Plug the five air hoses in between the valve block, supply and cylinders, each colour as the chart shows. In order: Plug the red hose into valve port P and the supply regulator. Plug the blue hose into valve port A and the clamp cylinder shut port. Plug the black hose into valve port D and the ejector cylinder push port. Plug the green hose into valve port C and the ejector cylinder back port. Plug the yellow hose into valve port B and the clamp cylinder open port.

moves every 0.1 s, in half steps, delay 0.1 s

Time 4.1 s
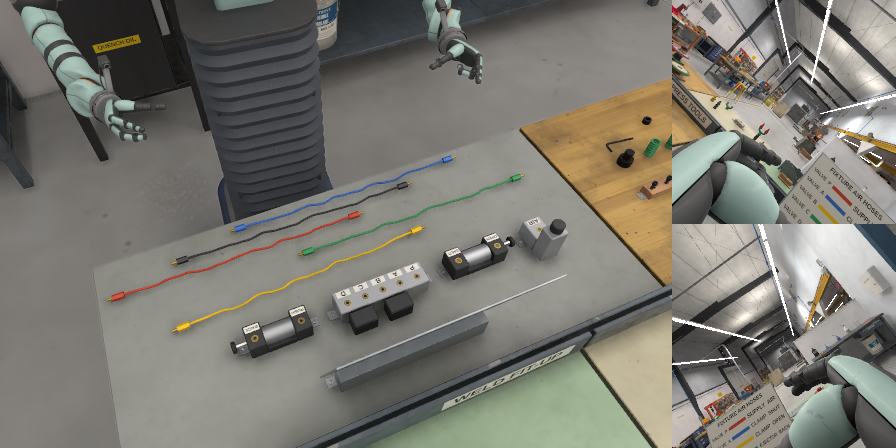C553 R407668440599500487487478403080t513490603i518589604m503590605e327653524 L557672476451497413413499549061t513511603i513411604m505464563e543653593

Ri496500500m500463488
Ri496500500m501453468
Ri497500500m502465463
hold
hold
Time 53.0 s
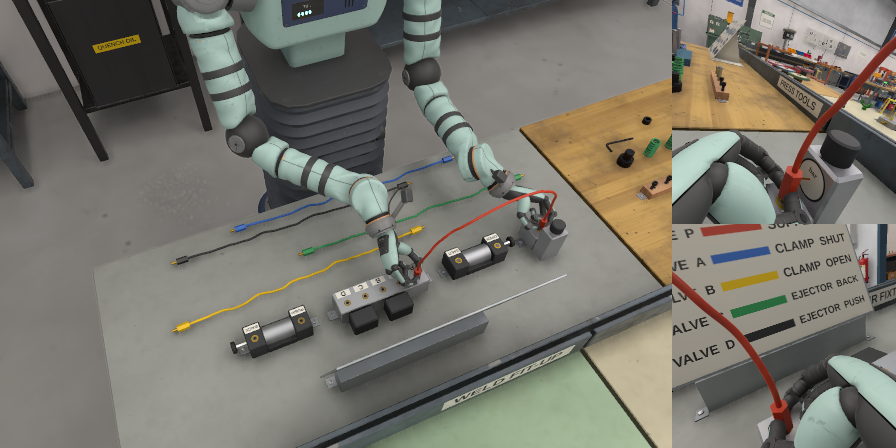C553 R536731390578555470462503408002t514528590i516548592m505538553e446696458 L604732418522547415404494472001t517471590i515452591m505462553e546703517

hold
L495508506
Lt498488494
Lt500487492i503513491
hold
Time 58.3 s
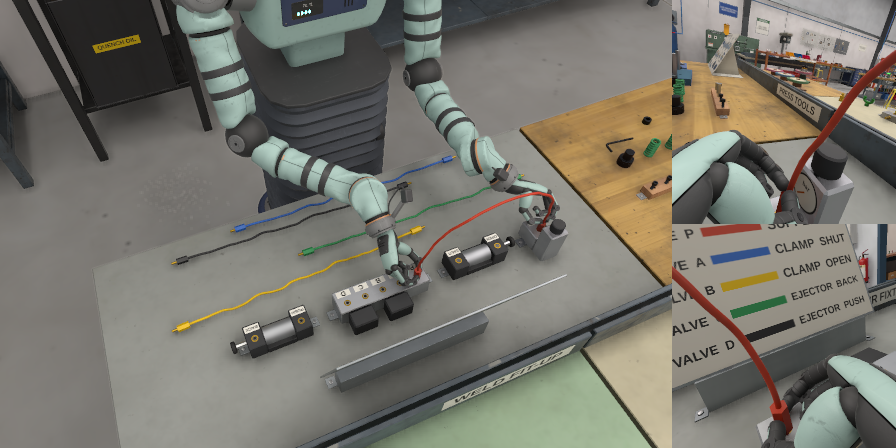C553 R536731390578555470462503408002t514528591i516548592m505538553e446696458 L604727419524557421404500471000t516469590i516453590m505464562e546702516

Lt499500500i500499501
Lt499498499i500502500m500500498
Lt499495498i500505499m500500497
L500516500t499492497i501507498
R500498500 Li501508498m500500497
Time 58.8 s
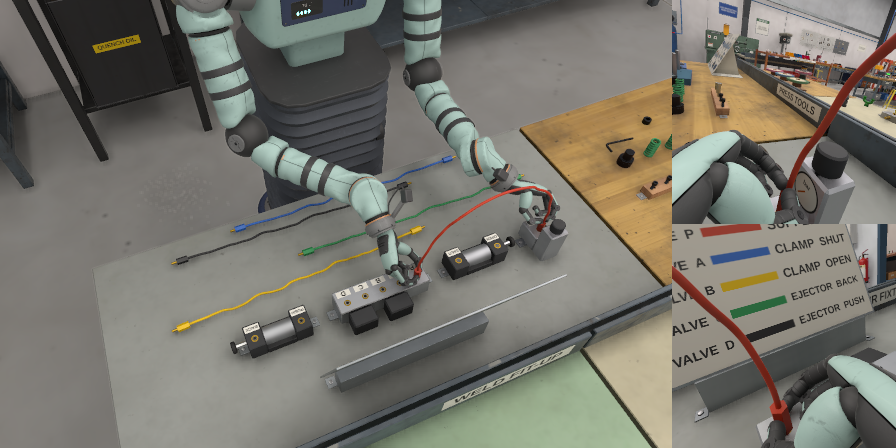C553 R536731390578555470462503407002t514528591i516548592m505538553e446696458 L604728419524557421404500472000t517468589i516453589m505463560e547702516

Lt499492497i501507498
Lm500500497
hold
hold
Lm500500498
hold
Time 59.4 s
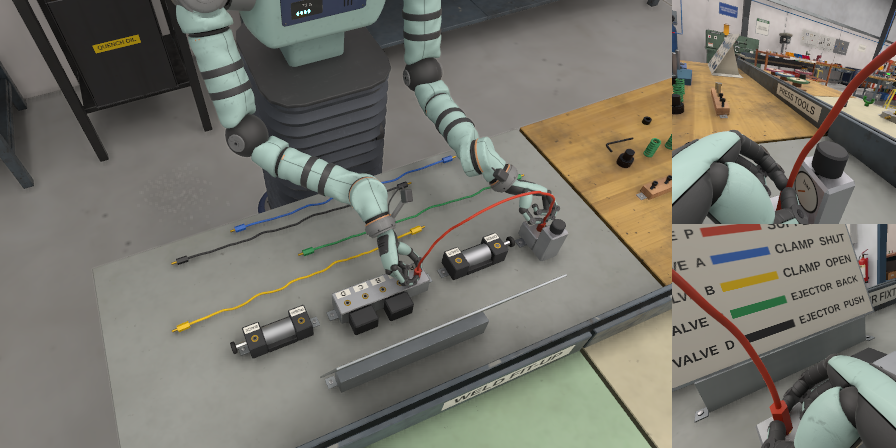C553 R536731390578555470462503408002t514528591i516548592m505538553e446696457 L604728419524557421404500471000t517467589i516454589m505463556e547702516

hold
Rt500511496i503487490 L499506502499500502500m500500498
Rt500504499i501495497 L499498502497500501500t499496498i500503499m500500501
R500498500t500499500i500501500 L499496502t498504500i499496501m500500505
Rt500499500 Lt498509502i498491502
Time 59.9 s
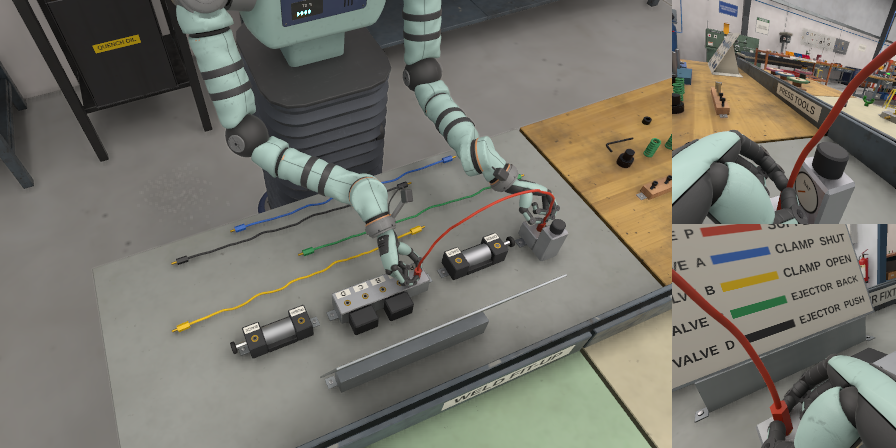C553 R536731390578555470462503408003t514527591i515548592m505538553e446696458 L604727419523556421404500472000t517467589i516454590m505463554e546702516

R494498504t500498500i500502500 L498496508t498510502i498490502m500500504
R486496507t500498500i500503500 L495496515t499510503i499492502
R474492512501498503500t499495500i499508500m500500501 L491492524504502497500t499504500i499497500m500500503e505504527
R465490517499498506500t500494500i499509500m500499505 L488490534507504495500t500500499e519506540
R464488520499494515500t500497500i499506500m500498506 L485488540515510492500i500501500e534504550
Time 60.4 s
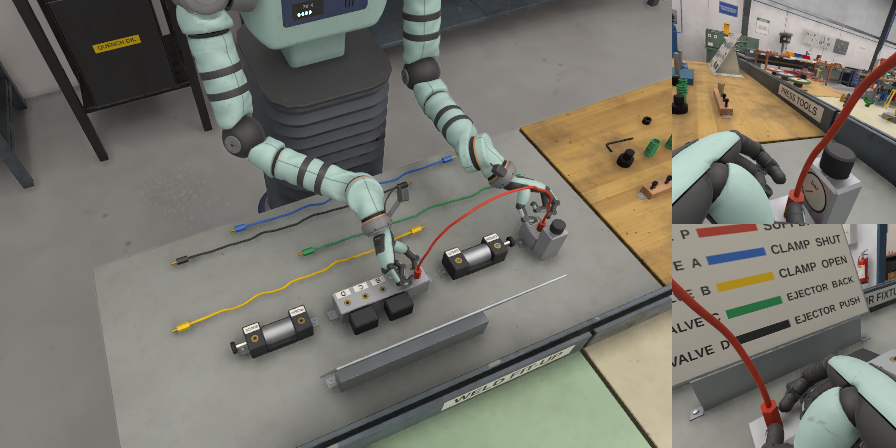C553 R533731391577556471463503407009t514523591i515552592m505538553e442697459 L603727422523557421404501472012t514478591i514443592m505464560e546703520

R464488520500490524500m500499506 L485490541523516489500e544500552
R464488520500490529500m500500505 L484490539528520489500e537498547
R463488522499490530500 L484490539528520487500e525498541
R460488523499488530500 L482488538528520487500
R458488522499488530500m500500501 L479488534528520487500
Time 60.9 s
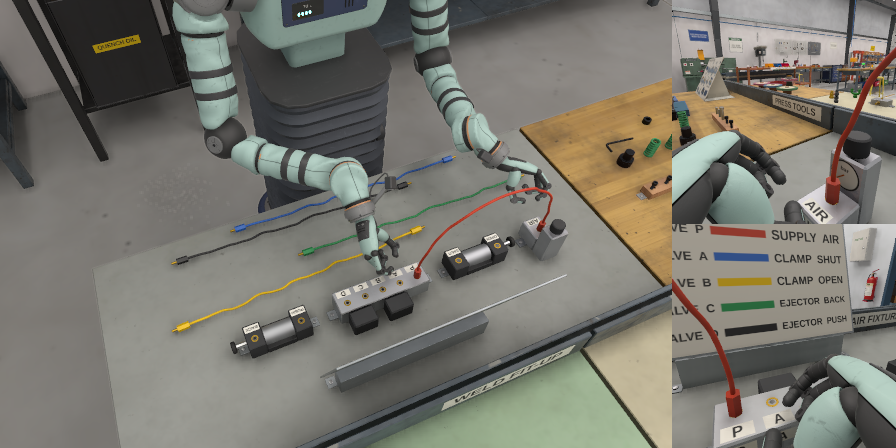C553 R523729397565572476470495405014t514520591i514558592m505536561e433699460 L599725433519570432402515488011t514477590i514444592m506464562e555703533

R457486524499488530500 L477490533528520487500
R456488523501490529500e470496497 L477490533528520487500
R454488522501490529500 L477490533528520487500
R451488523499488530500 L474492532528518487500
R447490523499488530500 L474492532527518486500e513494524
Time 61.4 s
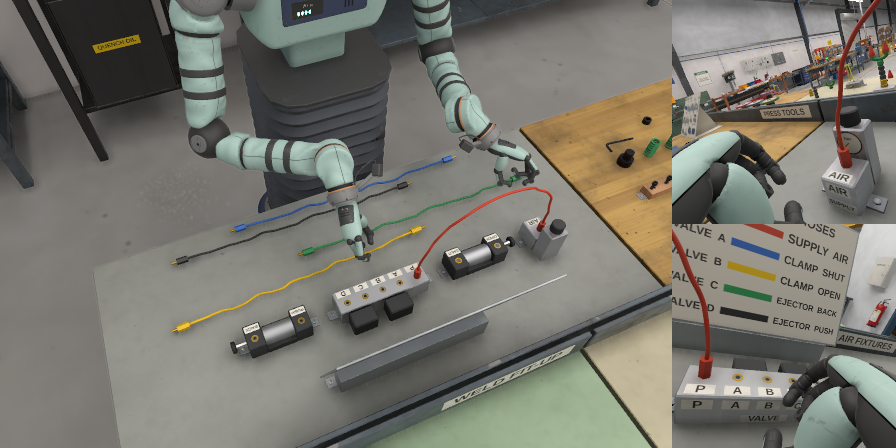C553 R510726403544588482483488402014t514520591i514558592m505536562e424698460 L593723443518585450405528513011t514477590i514444592m506464562e558702542

R442492523499490530500 L471492533527520486500e516494523
R440492522500490529500 L469492532528520487500e508496520
R439492522500490529500 L467496531528518487500e505496518
R436492523499490530500 L466498530528518487500
R433496524501490531500 L466498530528520487500
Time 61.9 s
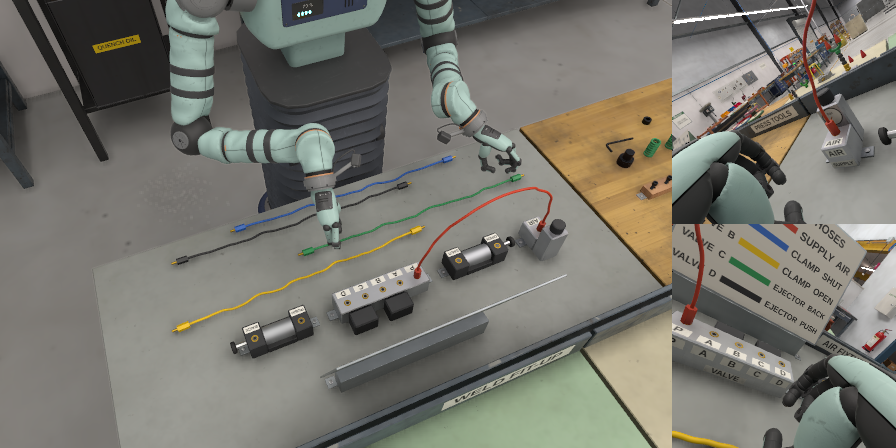C553 R493725409519597484498484401014t514520591i514558592m505536562e414698462 L585722452523593470414534538011t514477590i514444592m506464562e560701549

R429498524501490531500e456490508 L465500532528520487500
R429498524499490530500 L465502532528518487500
R429500524499490530500 L463504531528518487500
R429500524499490530500 L462506533528520487500
R429502524501490531500e451480510 L464506534528520487500
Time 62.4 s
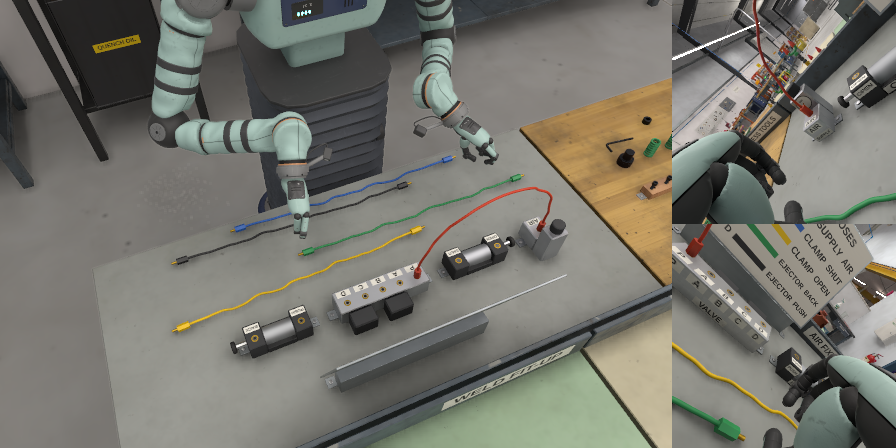C553 R473725416492598484513485402014t514520591i514558592m505536562e402695466 L576723462532594491427530561011t514477590i514444592m506464562e559700553

R431506524501490531500 L464508534528518487500
R432508525499490530500 L465510532528518489500e500498509
R436508527499488530500 L467512533528518489500e503498508
R441510530501488531500 L468514535528518487500
R446512530499490530500 L469516536528520487500
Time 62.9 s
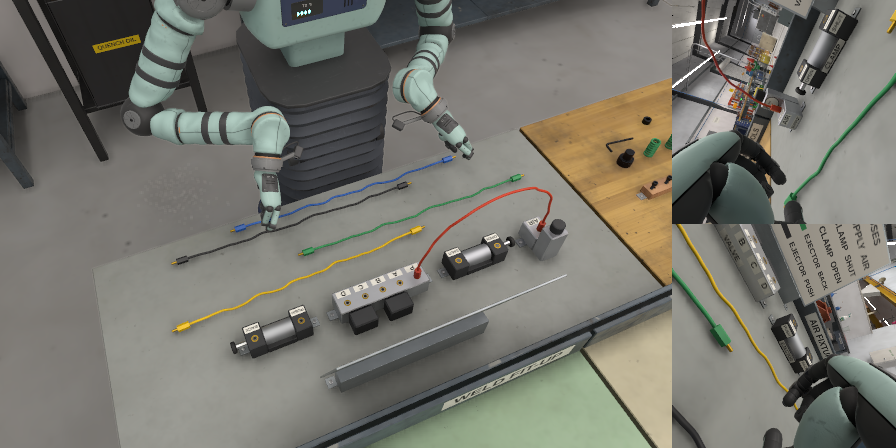C553 R453726423466592481527490404014t514520591i514558592m505536562e388689469 L566726471543590509444519580011t514477590i514444592m506464562e559699556

R454514531499490530500 L472518535528520487500
R462516533500490529500 L476520535528518487500
R475514528500492524500e495498506 L482516529522514491500
R486512520500496518500 L488510521516510494500
R495504511500498509500 L495504511508506497500
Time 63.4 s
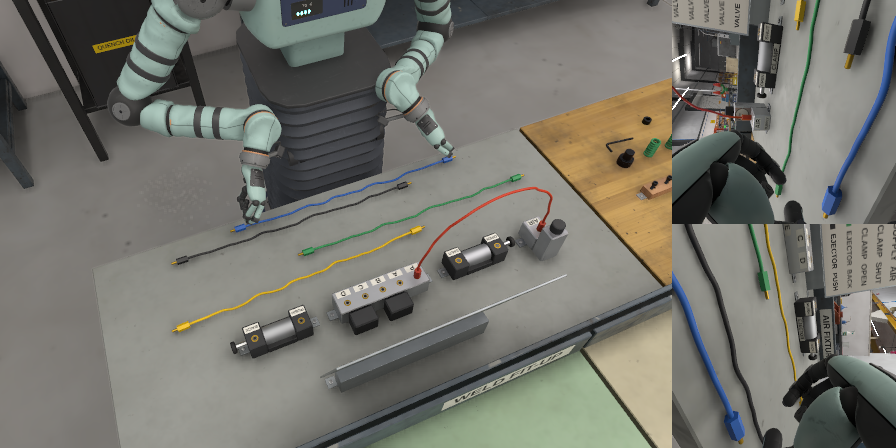C553 R441731431445580476538498408014t514520591i514558592m505536562e383686473 L560731481557580521460504592011t514477590i514444592m506464562e558698560

hold
L502498501
R500498500
L500498500
hold
R502498501 L500498500
hold
R502498501
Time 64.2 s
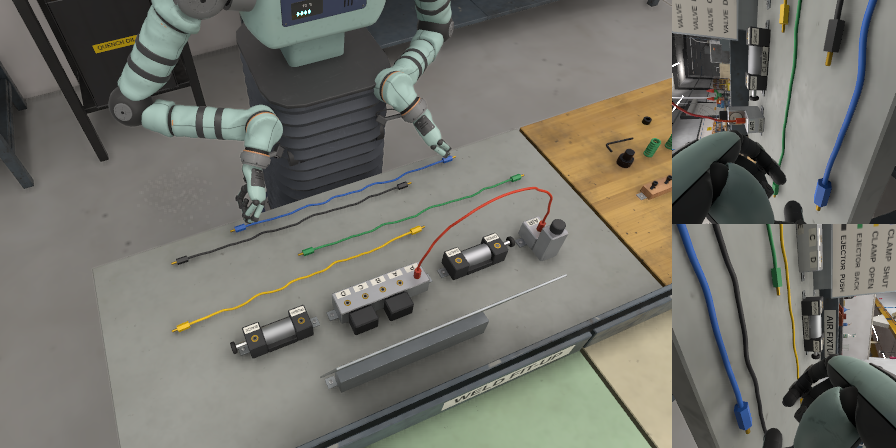C553 R440732432442578476539500408014t514520591i514558592m505536562e383686473 L559732482558578523463501593011t514477590i514444592m506464562e559698560

hold
hold
R491502496496500498500 L513504502500498500500t500503500i500498500
R485508490490502497500 L521512501
R483526490487502496500 L519530502503496499500e518496495
R486542491487502494500 L514544502e515498492
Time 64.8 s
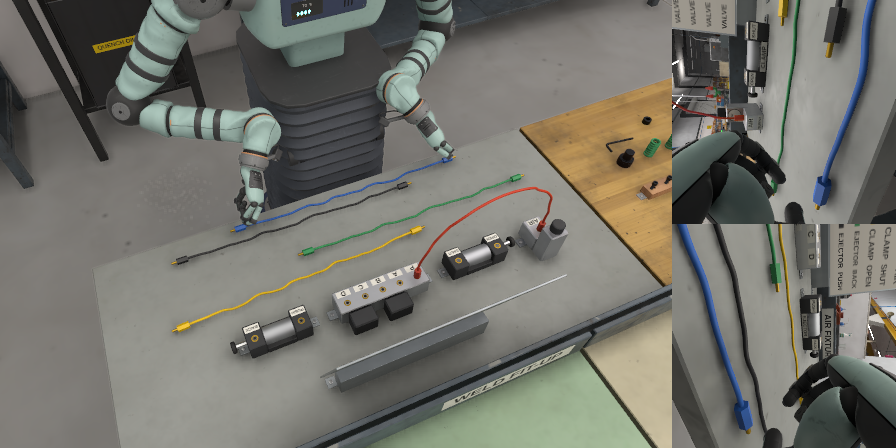C553 R439733430443578473538496408014t514520591i514558592m505536562e382685473 L562734482558578523462501592013t514479590i514443592m505464562e560698560

R492540494491502496500 L508540502
R498528499 L504526502
R501516503 L499514502
R501510503 L499508502
hold
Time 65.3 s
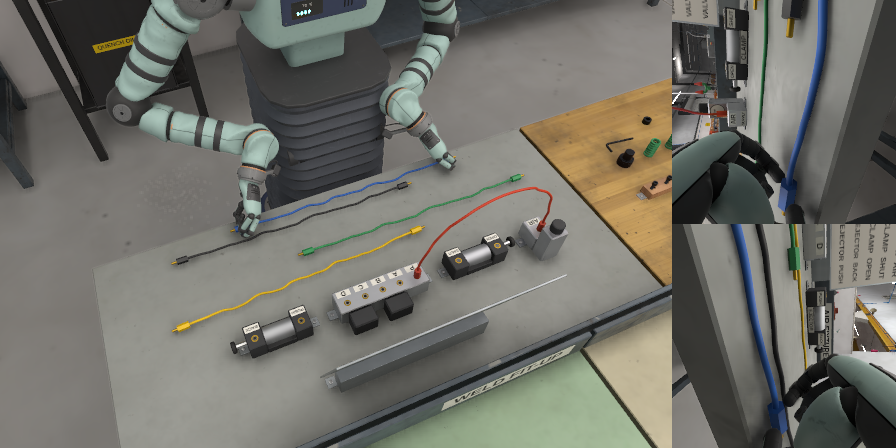C553 R437742429444577469537489408014t514520591i514558592m505536562e383685472 L564743482558577525460500592014t514480590i514442592m505464562e562698559

Li500499500
hold
Lt500500501
Rt502502500i500497499 Lt500498501i500502501
Rt502505500i501495499 Lt500495500i500504500
Ri501495500 Li501505500
Ri500495500 L502500501i501505500
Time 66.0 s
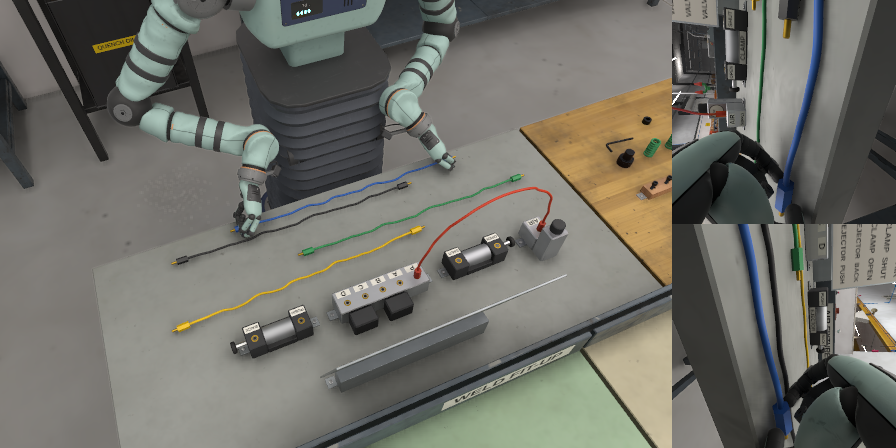C553 R437743429444577469537489408011t513522590i515556591m505536562e383686472 L563743482558577525460500592012t514478591i514443592m505464562e562698559

Ri500496500 Li501505500
Ri500495500 Lt500498500i500505500
Rt501502500i500495500 Li500505500
Rt501503500i501495500 Lt500498500i500504500
Rt501499500i500499499 Lt501497500i501504500
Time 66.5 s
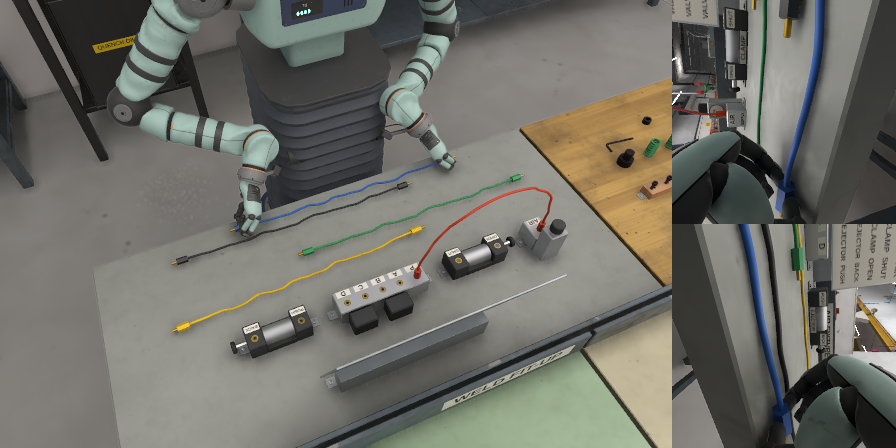C553 R437743429445577469537489408004t514526590i515549592m505536562e383686472 L564743482558577525460500592005t514474590i515449591m506464562e562698558

Rt501505498i501495496m500500499 Lt501499499i501502499
Rt502511495i502489493m500500497 Lt501493496i501507496m500500498
R501496498t503515493i503486491 L500498500t502487493i503512492m500500497
R504484491503502495500t503512494i502488492m500500497 L504486491497496505500t502486493i503513492
R510468480508506488500t503514493i501487491m500500497 L510468480494494513500t502487494i503513493m500500497
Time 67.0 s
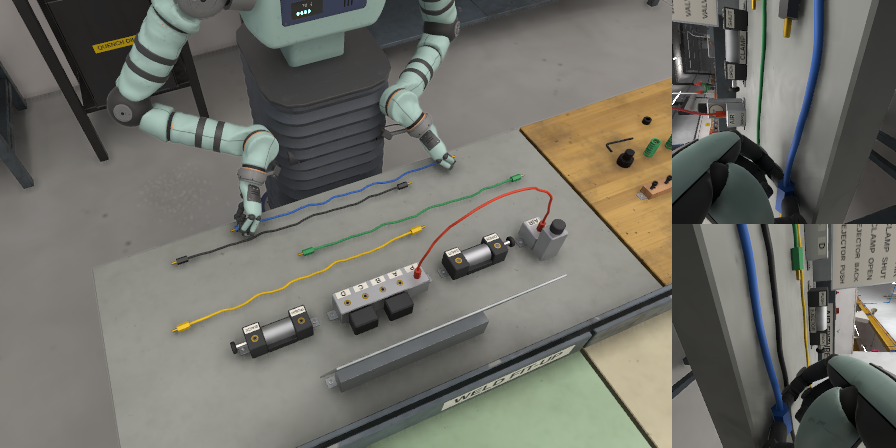C553 R437743429444577469537489408002t514527590i517548591m505536560e383686472 L564743482558578525460500592003t515472590i515451591m506464560e562698558

R516452468512508479500t502510495i502490494e492484476 L515452469491490523500t501491496i502509496
R519442460515510474500t500506497i501494497m500500497e492482470 L520442463491488529500t500494497i501507497m500500497
R522442459516512472500e495484473 L522442459490488531500t500493497
R524442458516512470500m500500498 L522444459490486531500t501491496i502509495m500500497
R525446461516512470500m500500498 L523446462490484531500t501492497i502508496e484512459
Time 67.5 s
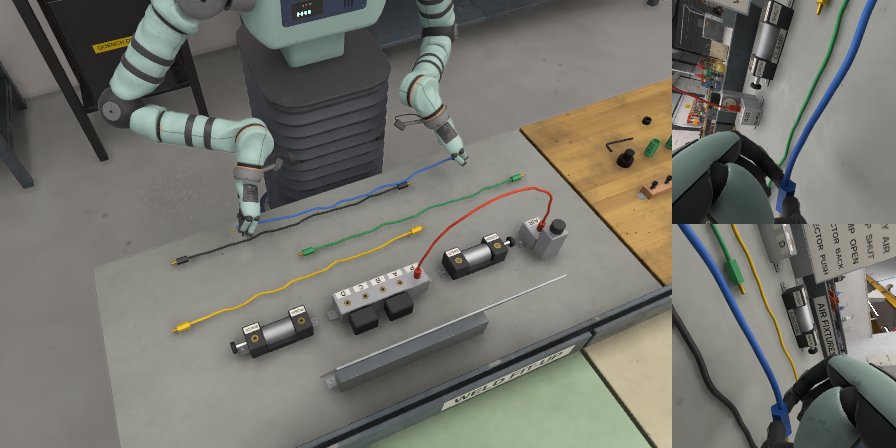C553 R442731420459590483527494404003t515527590i515548591m505536556e381682466 L567732473537590523452497588003t514473590i515451591m506463556e560699554

R526452464516512472500 L522450464488486530500t501494497i501507496m500500498e485512457
R528454465514514471500 L522454464486486529500m500499498e480512453
R527456466512514470500m500501499 L522458464484484528500e483512452
R529460467510514469500 L521462466485484526500i501506497e499504455
R531466468508514469500 L520466467483484525500e515500460
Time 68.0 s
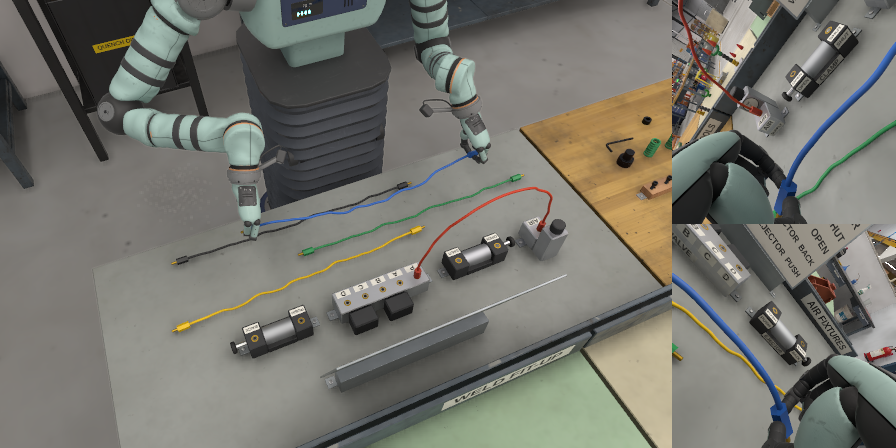C553 R450719410486599500515502401003t514527590i515548591m505537553e383680460 L572719462506599516442491581003t515473590i515452591m506463553e555703542

R532470471508514469500 L518470467482484524500e514498467
R534474474506514469500t501507497 L518474467480482524500e517496475
R534476474504514469500t501506497 L520476467478482523500e518496482
R534482474502514468500t501507497 L519482469478482523500t501492497i502507496e520496490
R536486475499512469500t501508496i502492495 L517486468477482520500t500493497i501506496e513496495
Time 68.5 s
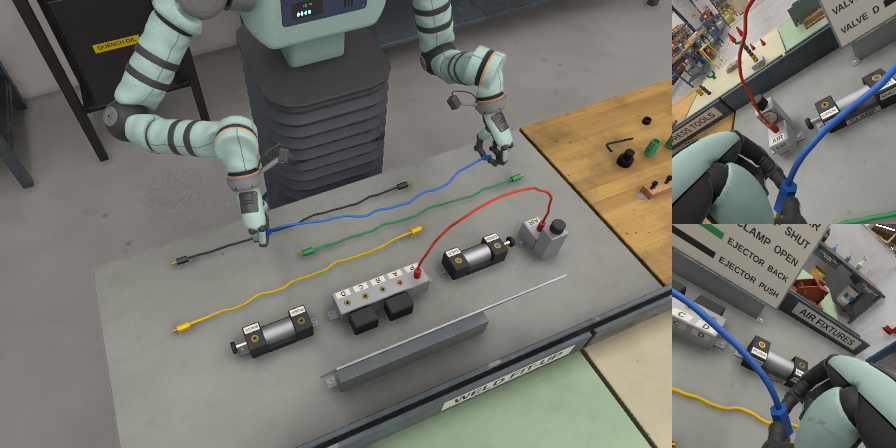C553 R460712402516598508502507400003t514527590i515548591m505537553e387682456 L577712451481598497432489572003t515473590i515452591m506462553e559702533

R536490475497512470500t500507497i501494496 L517490468476482517500i501507496
R538494476498512468500t501508496i502492495 L516496468474482517500
R542500478498512468500t501510495i501491494 L511500468473482516500t501492496i502508495
R552506480495510469500t502511494i502489493 L500504462471482515500t501490495i502510494e504500511
R566510487492510470500t502513494i502488493 L488508455471482515500t502489494i502511493e500500509
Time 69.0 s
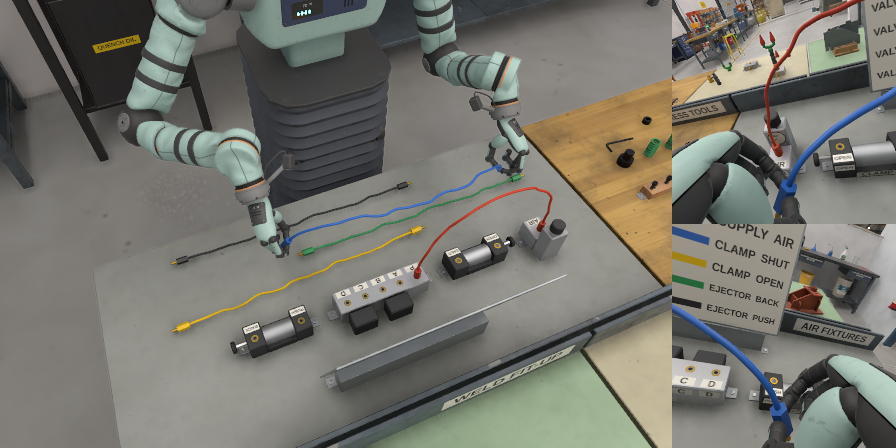C553 R472710394545589503493507401003t514527590i516548591m505537553e393687457 L580710441466590471422491562003t514473590i515451591m506462553e559702532

R580514494492510470500t502514493i503487492 L472514447472484513500t502487494i502512493e484504497
R592518498494508471500 L459520443472484511500t502486493i502514491e484504492
R598522500494508475500t502516492i503484491 L449524440475484510500t502486493e496502489
R597524502493508477500 L445526438479484508500t503484492i502516490e502498481
R595532501494510480500 L448532437480484506500e500498471
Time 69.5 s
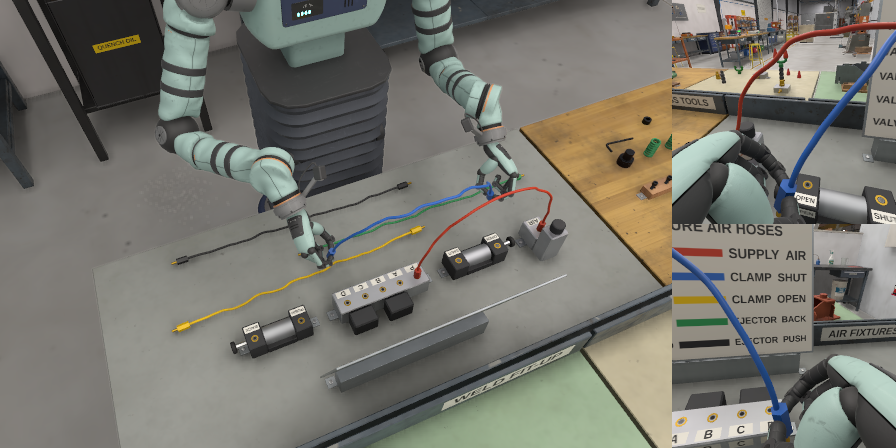C553 R495714391567574494486505401003t514527590i515548592m505537553e411696461 L572715424463574444414495550003t514472590i517451592m506462553e558703532

R589536498495510482500 L450534438481482507500e496498463
R571532496495508487500 L459532447486484507500e492498461
R547524494498506490500e542500496 L473526463490490502500e493498468
R524514496e520496492 L486512482496494500500e495498482
Re506498496 L494500495497498501500t502485492i503514490
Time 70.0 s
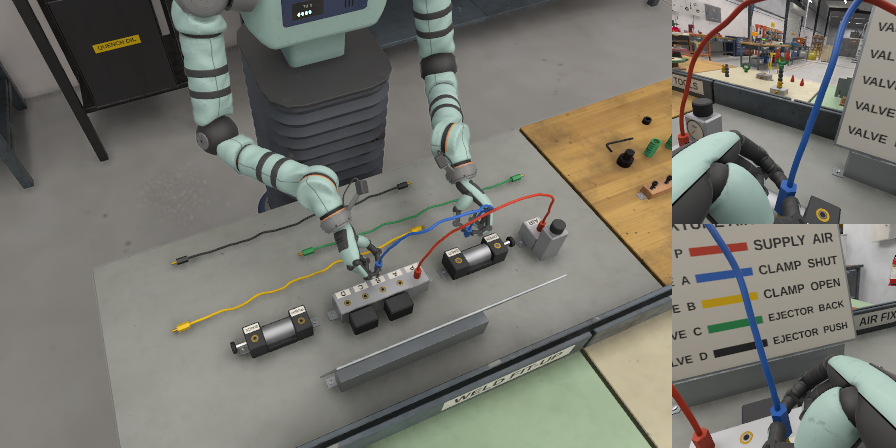C553 R517723389577562486479504402003t514527590i515547593m505537553e429700463 L561724409469563429408497538003t514473591i515452592m506462553e556702523

R499496502498500499500t502513493i503488492 Lt501490495i502510494
Rt501508496i502493495m500501499 L500498504t501492496i502508495
hold
R499498502
Lt501492497
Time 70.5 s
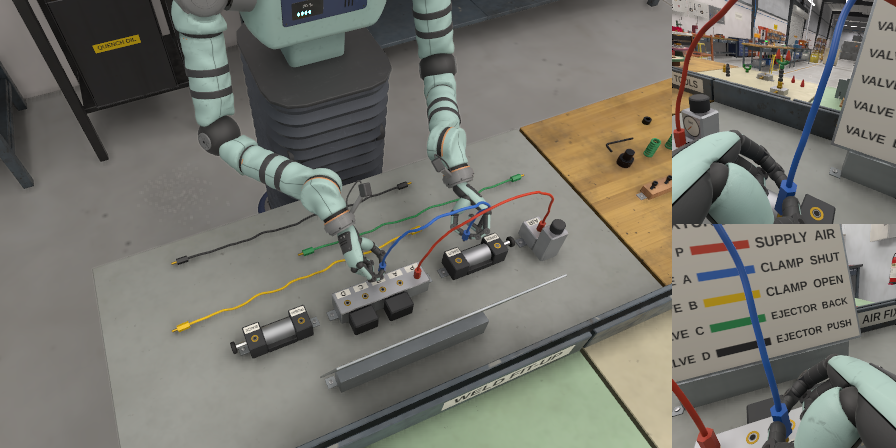C553 R518724389577562486479504402003t514527590i516547592m505538552e430700463 L561724408469562428407497537003t515473590i516452592m506462553e556702522

hold
R498496504
hold
hold
hold
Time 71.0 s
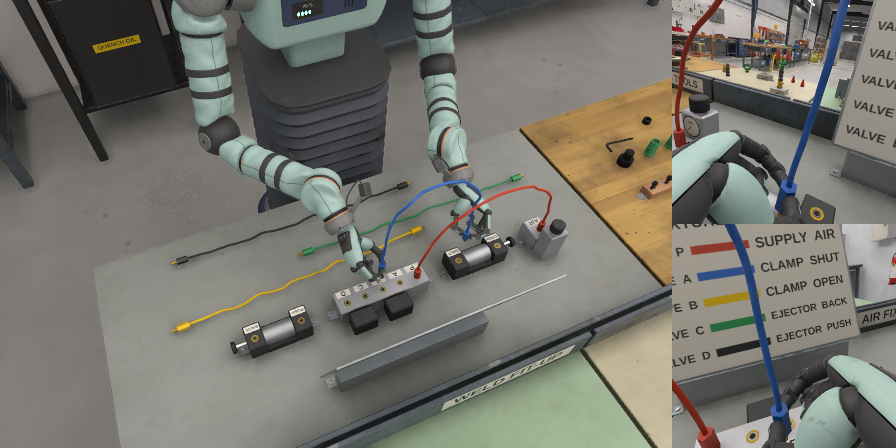C553 R518724389577562486479504402003t514527590i517547592m505538552e430700464 L561724408469563428407497537003t514473591i517452592m506462553e556702522

hold
hold
hold
hold
hold
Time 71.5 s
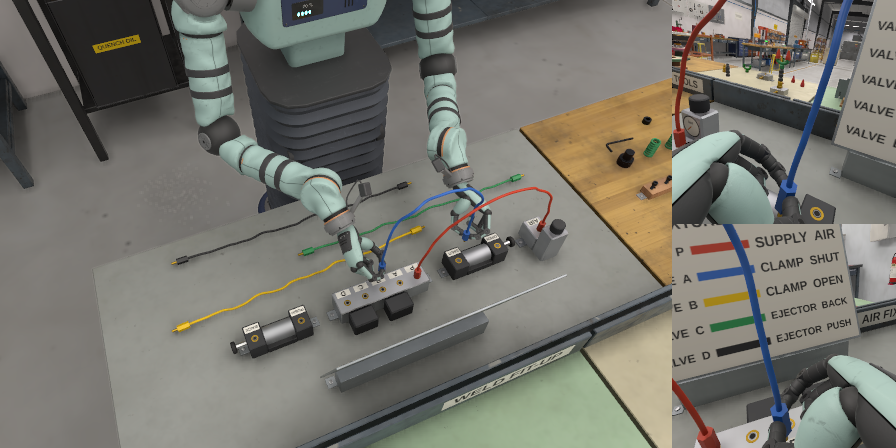C553 R518724389577562486479504402003t514527590i517547592m505538552e430700464 L561724408469563428407497537003t514473591i517452592m506462553e556702522

hold
R512498497e506494483 L494498488e510496483
R525500494502500501500e512488466 L488498474e519490469
R536504490504500502500e522482459 L485502462e518486458
R541506489e530482461 L484504459e516484452
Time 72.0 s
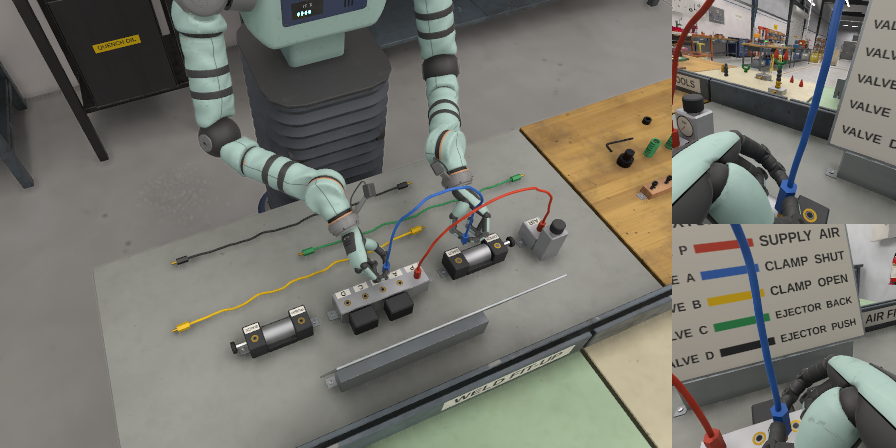C553 R520724388577562486479504402003t514527590i517547592m505538552e431699460 L559724405469563428407497537003t514473591i517452592m506462553e558701519

R530506492502500501500t502509496i500492495e524488474 L487504472t502492497i501509495e513488464
R512504497t502510495i500490494 L493506486i500508495e510492480
R504500502t502508497i501493496
hold
hold
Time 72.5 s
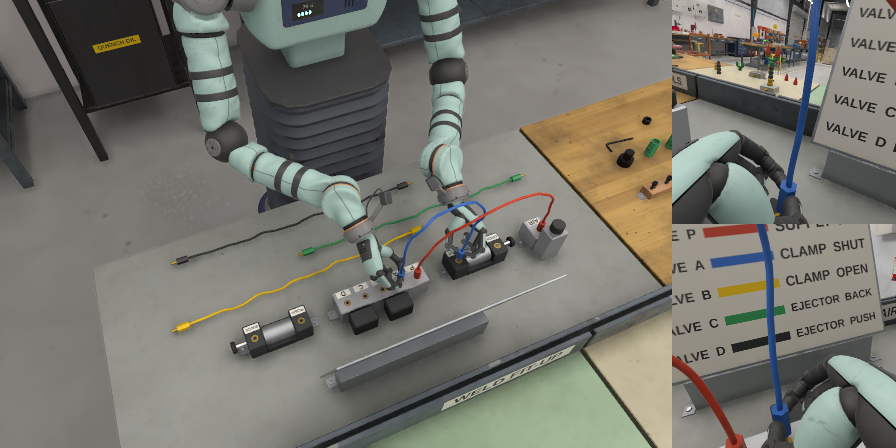C553 R527726386577563487479506402004t515527590i515548592m505538552e435696455 L557726398469562428407497537003t515473591i515452592m506462553e561699512

hold
hold
R498500499 L502498501
R498504499 L504500500
L504500500
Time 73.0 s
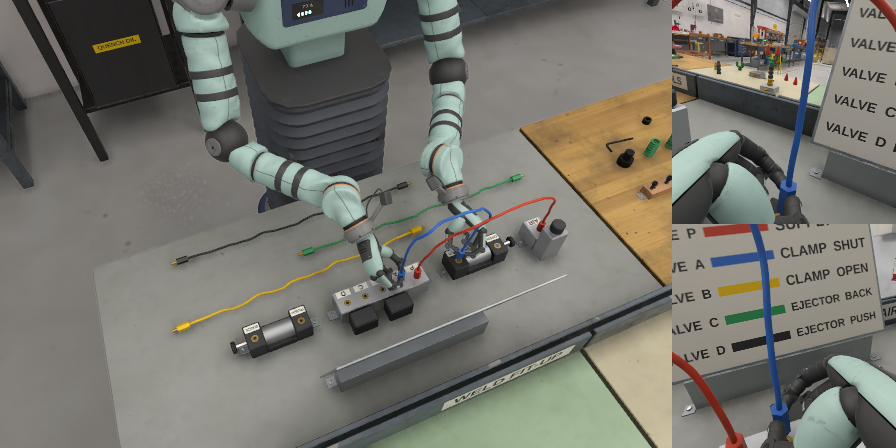C553 R527727386577563487479506402003t515527590i517548592m505538552e435696455 L557726398469563428407497537003t516473591i515452592m506462553e561699512

L502500501
L499504502
L498506504
R499502502 L498504504
R499506502 L496504503
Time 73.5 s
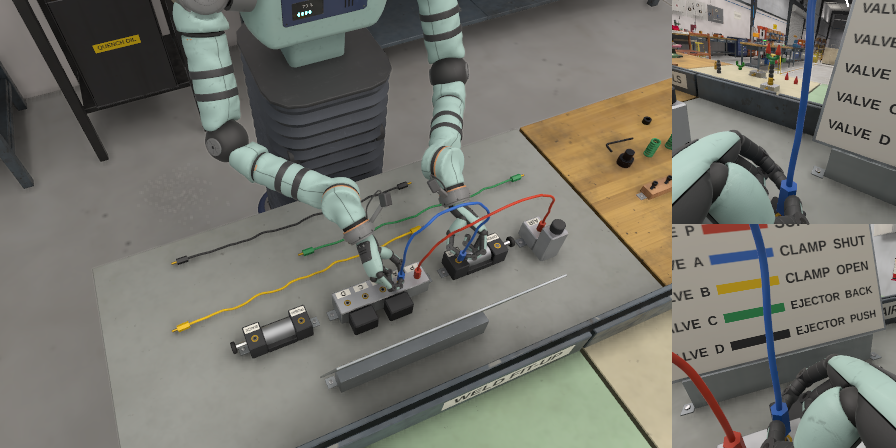C553 R527727386577563487479506402003t515527590i517548592m505538552e436696455 L558728398469563428407497537003t516473591i515452592m506462553e561699512

R499508502 L496504505
R500508504 L496504505t500491496
Rt501508496i500492495 L496504503t499490495i502510494
R499502502t501510495i501490494 Lt500488494i503512493
Rt501511494i501488493 Lt500487493i503513492
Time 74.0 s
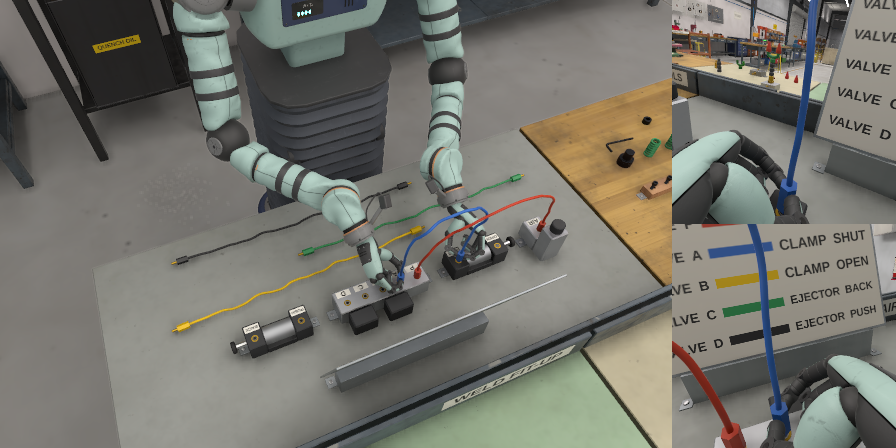C553 R527730386577563487479506402003t515527590i516548592m505538552e436696455 L557729399469562428407497537003t516472591i515452592m506462553e561699512

Rt501513494i500487492 Lt500485492i503514490
Rt501515493i498487492 Lt501484491i504516489
Ri500486491
R499500502t503516491i502485489
hold
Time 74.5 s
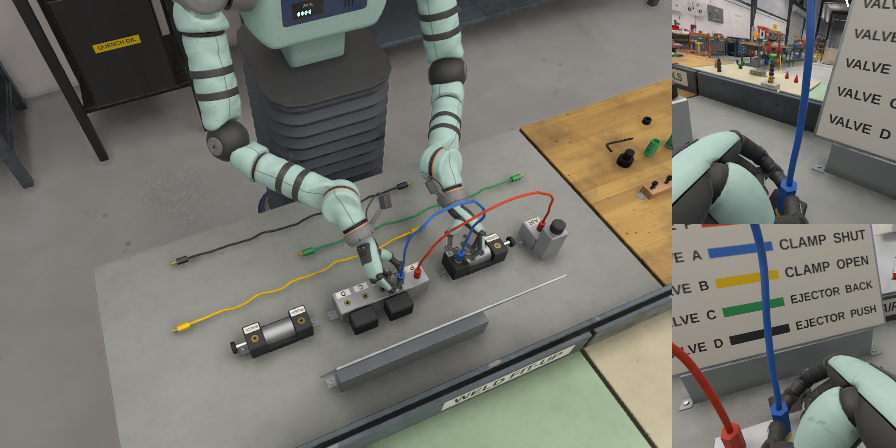C553 R527730386577563487479506402003t515527590i516548592m505538552e436696455 L557729399469563428407497537003t516472591i515452592m506462553e560699512

hold
hold
R500504504 L499502502
R502508505 L499508502
R501512507 L498510504
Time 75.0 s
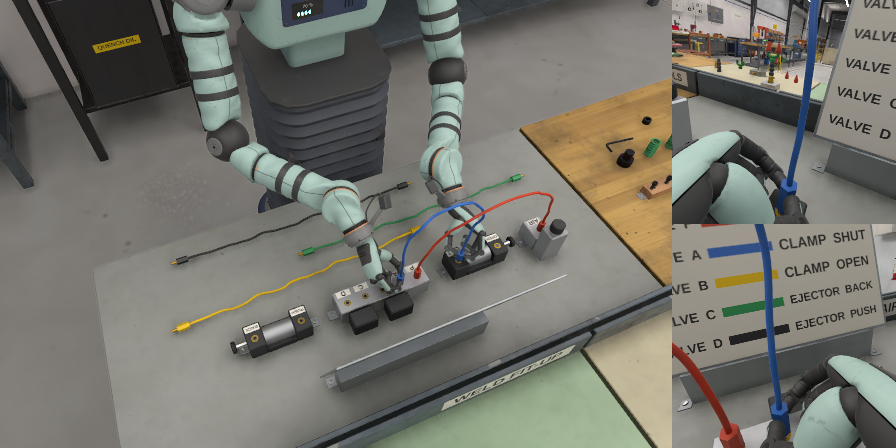C553 R527730386577563487479506402003t515527590i515548592m505538552e436696455 L557730399469562428407497537003t516472591i515452592m506462553e561699512

R502512505 L498512504
R502512505 L499516502502500501500
R502512505t500515492 L499512502
L499510502
hold
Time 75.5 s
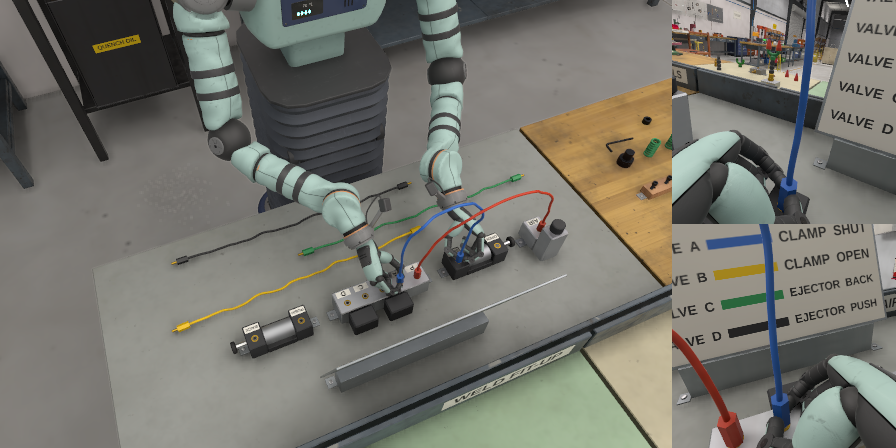C553 R527732387577563487479506402002t517528589i515548592m505538552e437696456 L557731399469562428407497538003t516473590i515452591m506462553e560699512

hold
hold
Rt499515493i504484490
Lt499484492
hold
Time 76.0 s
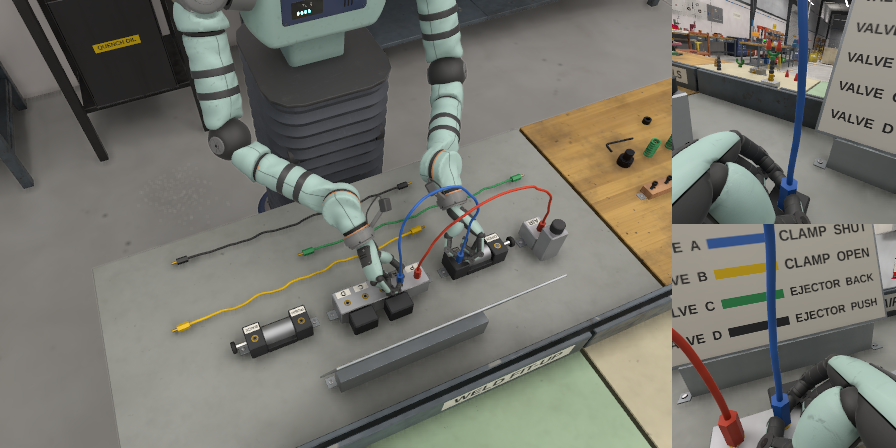C553 R527732387577563487479506402002t517528589i515548591m505538552e437696456 L557731399469562428407497538003t517473590i515452591m506462553e560699512

hold
hold
hold
hold
hold
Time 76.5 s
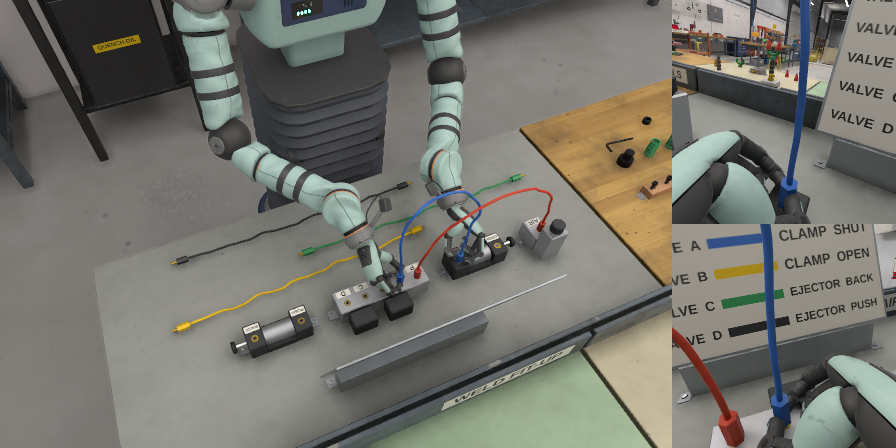C553 R527732387577563487479506402002t517528589i515548591m505538552e437696456 L557731399469562428407497538003t517473590i515452591m506462553e560699512

hold
R499502502t498510496i502489494 L499504502
R500498500t500502499i501497499 L500498500500500500500
Rt500499500i499500500
Rt501499500i498501500
R499498502t500498500i499502500
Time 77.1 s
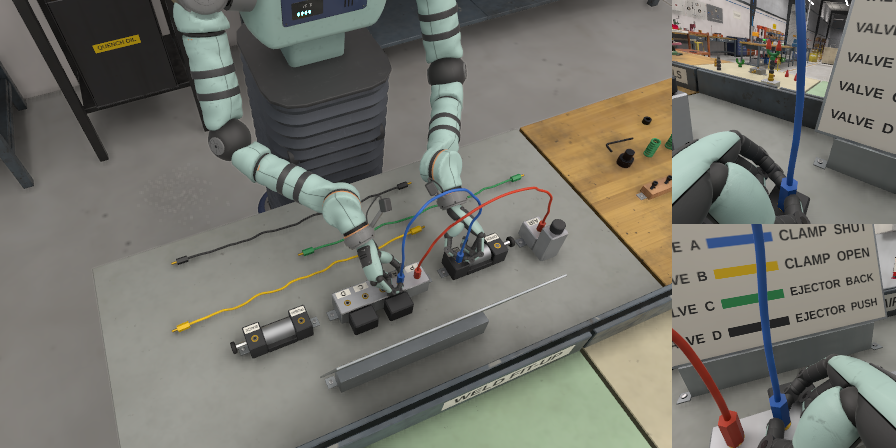C553 R527732387577563487479506402004t517527590i516549592m505538552e437697456 L557731399469563429407497538003t517473590i515452592m506462553e560699512

R499496502t500498500i499503499 Lt498484492
R499482502t500497500
R499466502t500499500
R499466502t499501500i500502500m500499504e491494487 L499498502
R501474503m500499505e490492484
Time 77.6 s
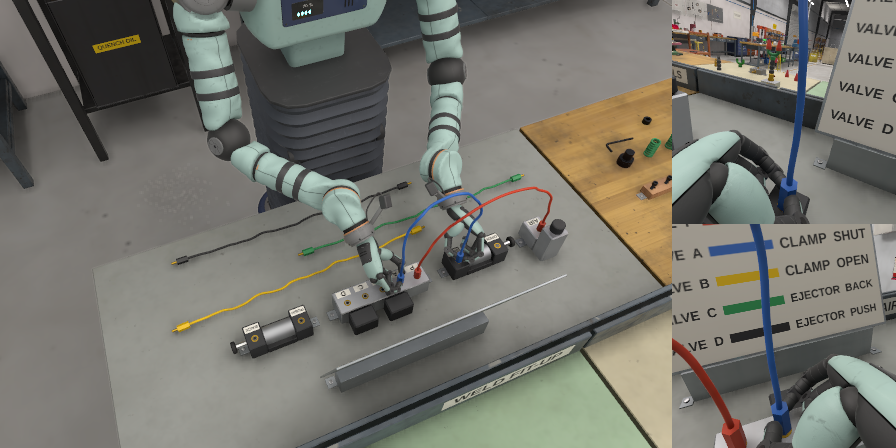C553 R527729387577563487479506402008t517524590i515552591m505538552e436697456 L557731399469562428407497538003t516473591i515452592m506462553e560699512

R499486502t498501500m500500505
R499494502m500500505
Rm500500505
Rm500499504
Rt500502501i500498500m500499503
